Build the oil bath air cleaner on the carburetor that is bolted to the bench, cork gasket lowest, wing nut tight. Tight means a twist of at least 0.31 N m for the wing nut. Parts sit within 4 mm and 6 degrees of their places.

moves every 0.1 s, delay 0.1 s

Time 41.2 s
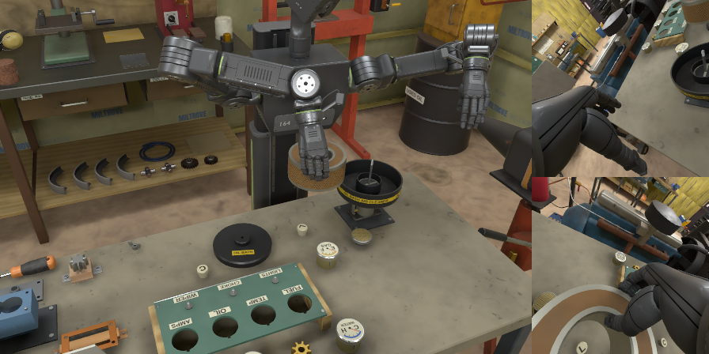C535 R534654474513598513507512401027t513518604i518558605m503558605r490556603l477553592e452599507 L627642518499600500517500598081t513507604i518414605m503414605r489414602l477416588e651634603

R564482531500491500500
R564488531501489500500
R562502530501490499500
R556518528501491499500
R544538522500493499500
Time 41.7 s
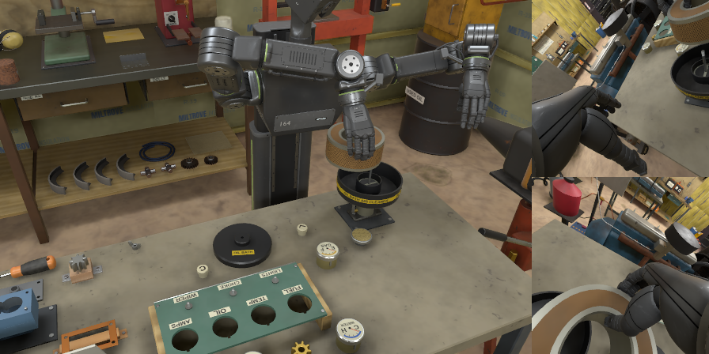C535 R558648484511598515518512402027t513518604i518558605m503558605r490556603l477553592e474595506 L627642518499600500517500598081t513507604i518414605m503414605r489414602l477416588e651634603

R530550516500493499500e535516493
R516550509500494499500
R506542505
R501527502
R499514501
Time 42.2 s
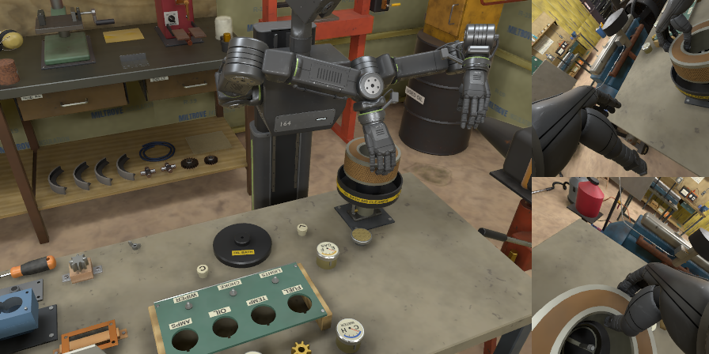C535 R573665491510598516528513405027t513518604i518558605m503558605r490556603l477553592e488600503 L627642518499600500517500598081t513507604i518414605m503414605r489414602l477416588e651634603

hold
hold
hold
hold
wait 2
R497499500
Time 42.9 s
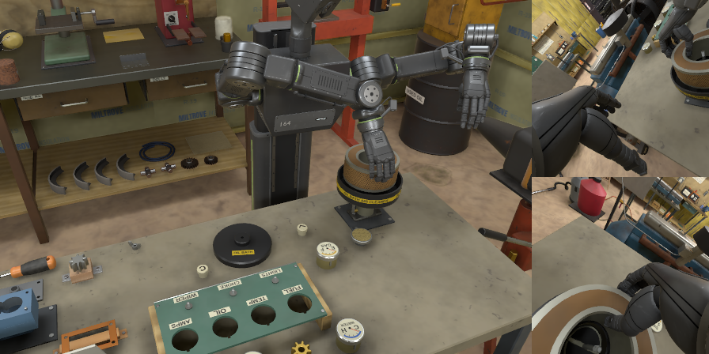C535 R573669491510598516528512405027t513518604i518558605m503558605r490556603l477553592e488602502 L627642518499600500517500598081t513507604i518414605m503414605r489414602l477416588e651634603

hold
R497499500t502536485m501488496r500493497
hold
hold
hold
hold
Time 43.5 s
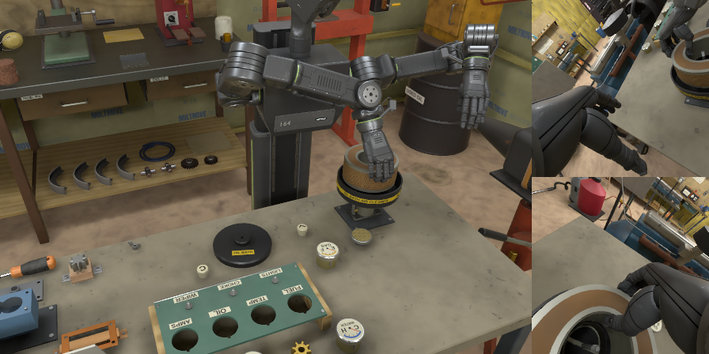C535 R573669491510598516528512405027t513518604i518558605m504558605r489556602l477553592e488602502 L627642518499600500517500598081t513507604i518414605m503414605r489414602l477416588e651634603

R500501500i498479492m501489496r501494498
R501503500
R501505500
R500506500
R499506500
R499506501
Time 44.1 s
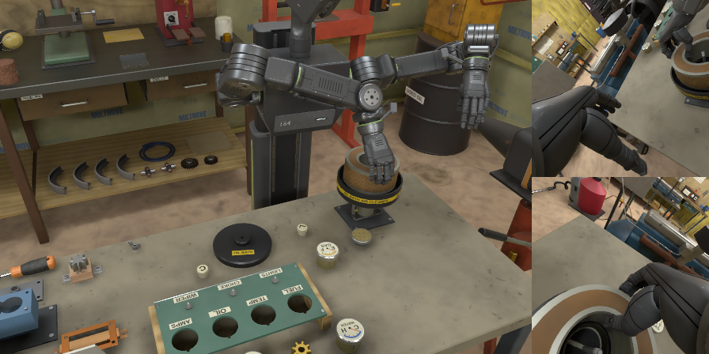C535 R573671491510598516528513405027t513518605i516558605m504558605r489556602l477553592e489603502 L627642518499600500517500598081t513507604i518414605m503414605r489414602l477416588e651634603

R499506501
R499506501
R498506501
R498506501
R498506501
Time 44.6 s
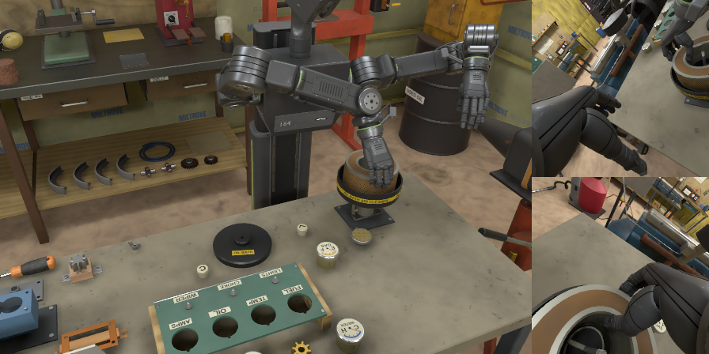C535 R573673491510598516528512405027t513518605i515558605m504558605r490556602l477553592e489604501 L627642518499600500517500598081t513507604i518414605m503414605r489414602l477416588e651634603

R499506501
R499506501
R499506501
R498506500
R498506500
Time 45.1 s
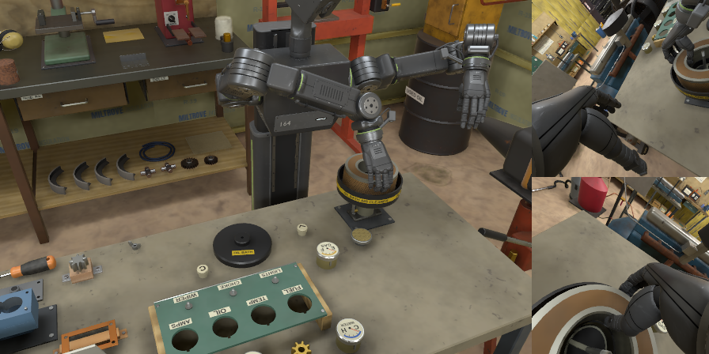C535 R573676491510598516528512405027t513518605i515558605m504558605r490556602l477553592e490605501 L627642518499600500517500598081t513507604i518414605m503414605r489414602l477416588e651634603

R498506501
R499505501
hold
hold
hold
Rt500520495i501489498m500494499r500498499
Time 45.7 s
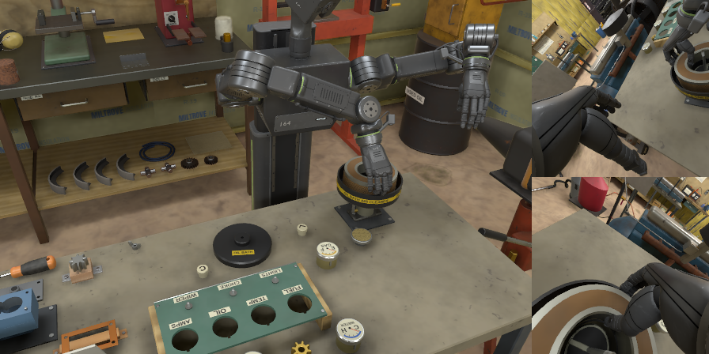C535 R573678491510598516528512405027t513518605i515558605m504558605r490556602l477553592e490606500 L627642518499600500517500598081t513507604i518414605m503414605r489414602l477416588e651634603

R498499501t499500500i500499500m500499500r500499500
Rt500499500i500501500m500501500r500501500l500501500
R498497501t500499500i499502500m500502500r500502500l500502500
R499488501t500499500i499502500m500503500r500503500l500503500
R498478501t500500499m500502500r500502500
R495476500t500494499i500506500m500506500r500507500l500509500
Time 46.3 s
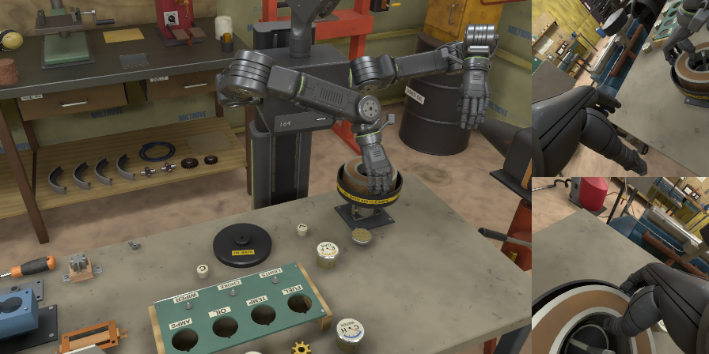C535 R573677491510598516528513405033t512515605i515561605m504560606r489558602l477555592e490606500 L627642518499600500517500598081t513507604i518414605m503414605r489414602l477416588e651634603

R489480498t500491500i501512500m500511500r500512500l500517500
R473491495499499500500t500490500i501513500m500512500r500513500l500516500e476492501
R457500491498500501500t500494500i502507500r500510500l501510500
R441507488497500501500
R432510486497500502500l500502500 L498499501
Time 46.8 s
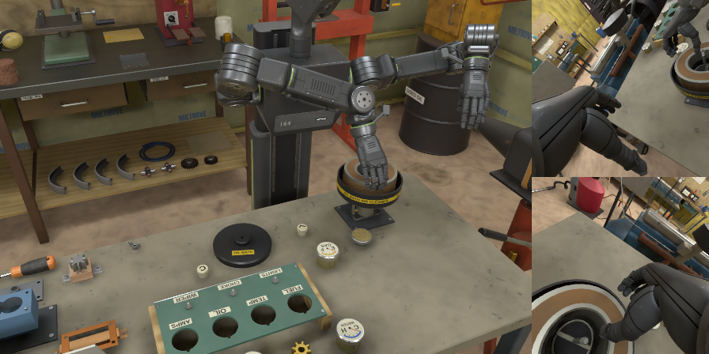C535 R567672489510598515529512405055t512505604i516574606m504572606r489572602l477573592e483602501 L627642518499600500518500598081t513507604i518414605m503414605r489414602l477416588e651634603

R427511486497500502500l500502499
R426512486497500503500t500501500e436506505
R426512486497500503500e435509509
R426513486497500503500e434512513
R426512486496500503500e429524514
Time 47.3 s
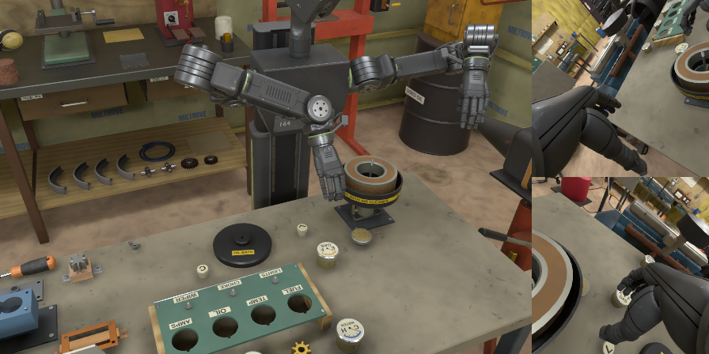C535 R539676483508599511528508404056t512505604i517573606m504573605r489574602l478573592e458604502 L627642518499600500518500598081t513507604i518414605m503414605r489414602l477416588e651634603

R425513486496500503500e426536517
R425513485496501503500e425547521
R425513485497501503500e428551529
R426514485496501503500e432555536
R427517485496500504500e441554541
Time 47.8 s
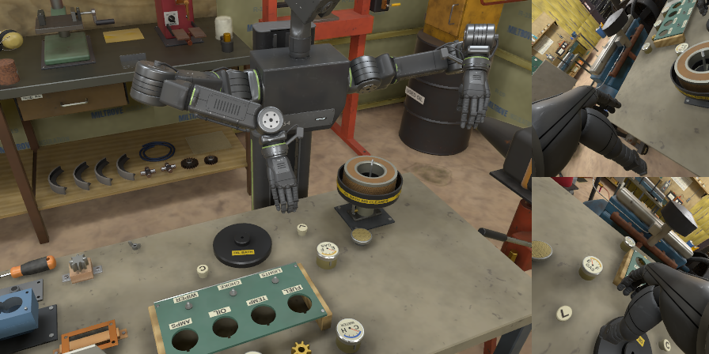C535 R510681477505600506528504404056t512505604i517573606m504573605r489574602l478573592e428617509 L627642518499600500518500598081t513507604i518414605m503414605r489414602l477416588e651634603

R435529487496500504500e452553539
R445540489496501503500e465546534
R463543493497501503500e481536520
R479539497
R491526500
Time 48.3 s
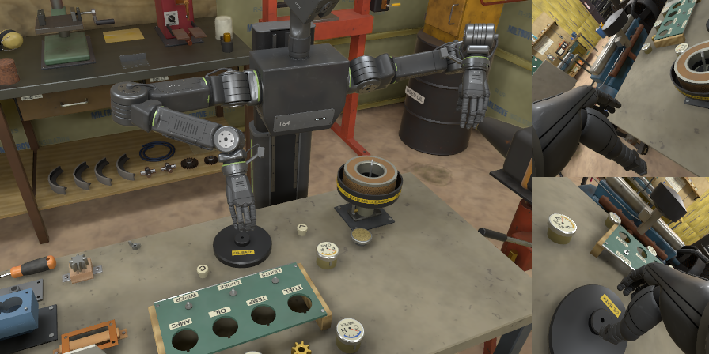C535 R487691472502600501527501404056t512505604i517573606m504573605r489574602l478573592e410637524 L627642518499600500518500598081t513507604i518414605m503414605r489414602l477416588e651634603

R497513501499500501500
R498505501
R499501501
hold
hold
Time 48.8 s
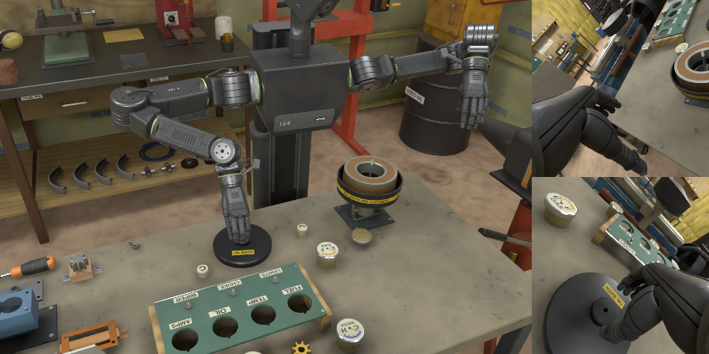C535 R484699472500600500527500404056t512505604i517573606m504573605r489574602l478573592e409640524 L627642518499600500517500598081t513507604i518414605m503414605r489414602l477416588e651634603

hold
hold
hold
R501500501
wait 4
R500507501
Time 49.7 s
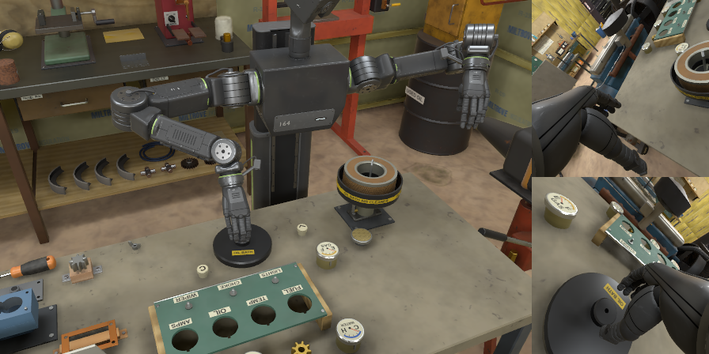C535 R484699472500600500527500404056t512505604i517573606m504573605r489574602l478573592e409640524 L627642518499600500517500598081t513507604i518414605m503414605r489414602l477416588e651634603

R501514501
R501520501
R500520501t500504500i500499500m500497500r500497500l499500499
R500516501t500509500i500493500m500492500r500491500l499495499e502507496
Rt500513500i500489500m500488500r500488500l499491499
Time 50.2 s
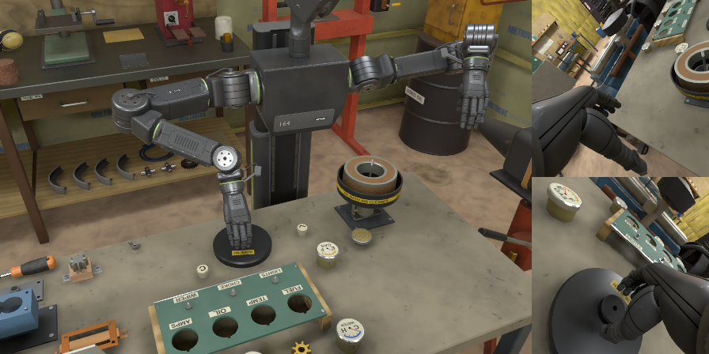C535 R484705472500600500527500404053t512507604i517573606m504572606r489573602l478572593e410641522 L627642518499600500517500598081t513507604i518414605m503414605r489414602l477416588e651634603

R500504501t500512500i500489500m499488500r500488500
Rt500507501i500488500m499489500r500490500l500492499
R499501501t501505499i500498499m500499499r500497500l500498500
Rt502516496i500496498m501498498
Rt502525494i500493498m501497498
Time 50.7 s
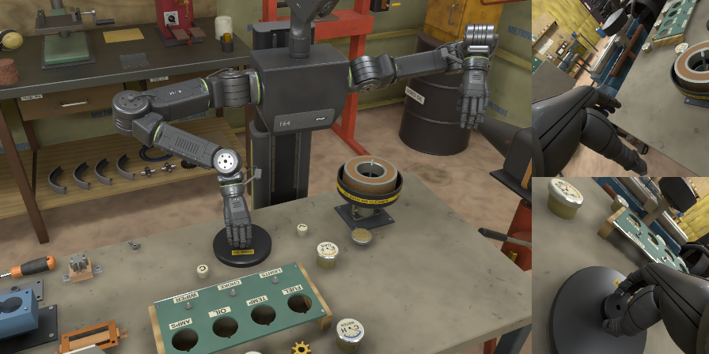C535 R485707472500600500527500404037t512513605i517563606m503563606r489559602l477561592e410643522 L627642518499600500517500598081t513507604i518414605m503414605r489414602l477416588e651634603

R499499500t501522495i500491498
R500493500t501521495i500487498m500490498r500498500l500498500
R500486501t501520495l500497500
R500478501t501516496i499488498m500490498
R499474501t501517496
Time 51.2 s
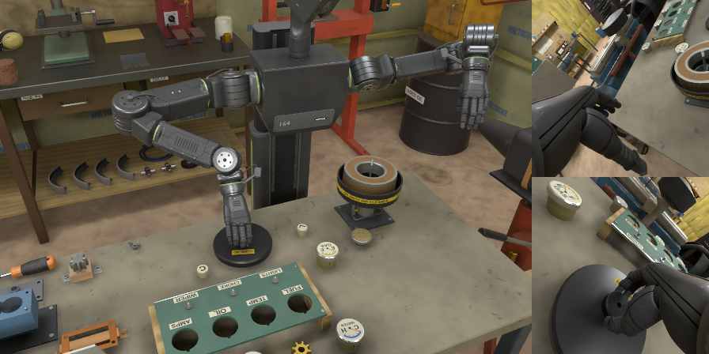C535 R485705472500600500527500404035t513517604i518564605m503565606r489558602l477560592e410642522 L627642517499600500517500598081t513507604i518414605m503414605r489414602l477416588e651634603

R499474501t501518496i499488498
R500477501t501521495i500487498
R500484501
hold
Rt501521494i499488497
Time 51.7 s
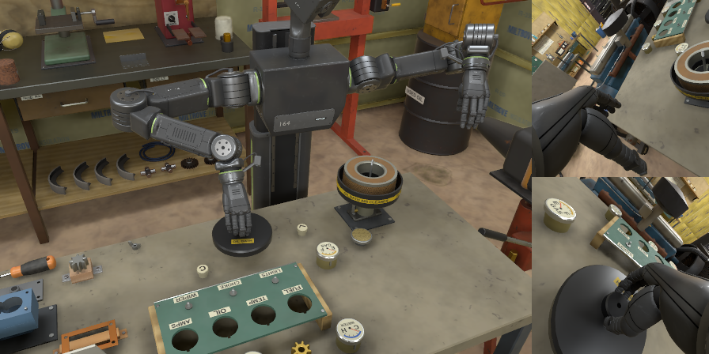C535 R485696472500600500527500404035t513516604i518564606m503564606r489558602l477559592e409641524 L627642518499600500517500598081t513507604i518414605m503414605r489414602l477416588e651634603

hold
hold
R500487501
R503474502500499500500
R510457505
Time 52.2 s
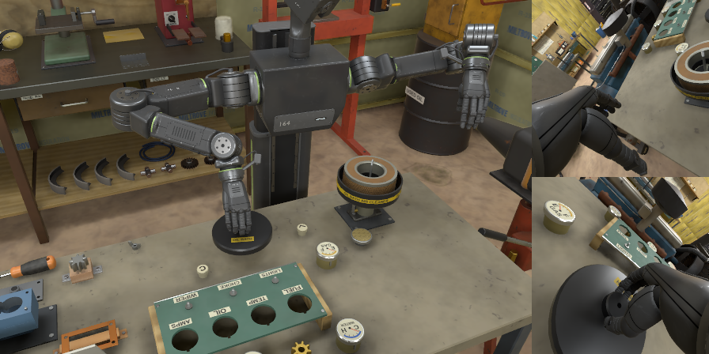C535 R485694472500600500527500404035t512517604i518564605m503564606r489558602l477559592e409641524 L627642518499600500517500598081t513507604i518414605m503414605r489414602l477416588e651634603

R520446509500497500500
R533445514500497500500
R545450519500496500500e529464471
R555459523500496500500e539453467
R562467526500495500500e549440469
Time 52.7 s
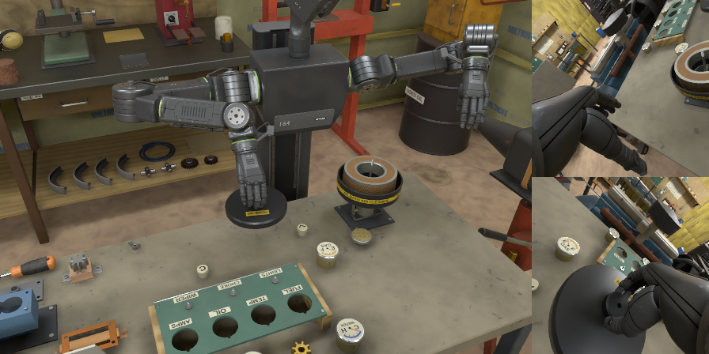C535 R496675476500600500531500405035t512517604i518564605m503564606r489558602l477559592e413633519 L627642518499600500517500598081t513507604i518414605m503414605r489414602l477416588e651634603

R564472527e557433475
R565475528500496500500e563435481
R565476528500497500500e567437488
R565476528500497500500e569446493
R565476528500497500500e569456496
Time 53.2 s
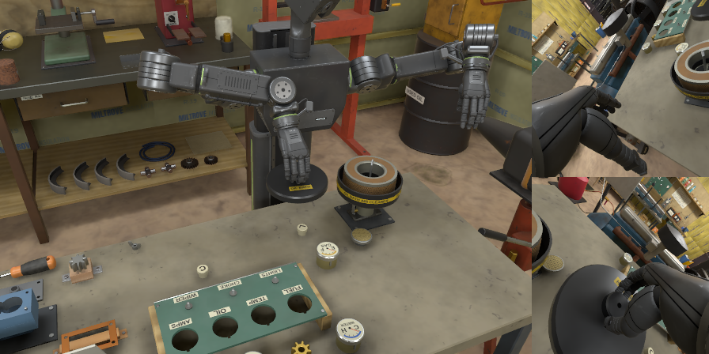C535 R522664486499600500536500407035t512517604i518564605m503564606r489558602l477559592e435609509 L627642518499600500517500598081t513507604i518414605m503414605r489414602l477416588e651634603

R566476528500496499500e569464499
R566477528500496499500e569464508
R566477528500496499500e568468512
R566477528500496499500e566476513
R565480527500496499500e563485512
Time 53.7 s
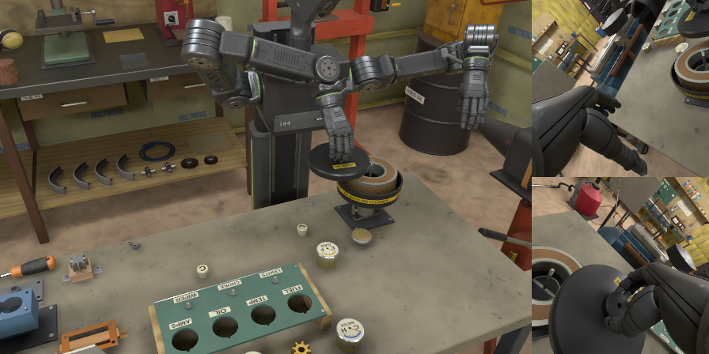C535 R548655496499600499540500408035t512517604i518564605m503564606r489558602l477559592e463592510 L627642518499600500517500598081t513507604i518414605m503414605r489414602l477416588e651634603

R559495525500496499500
R549512521500496499500m501490497
R533524514500496499500
R518528508
R506521503
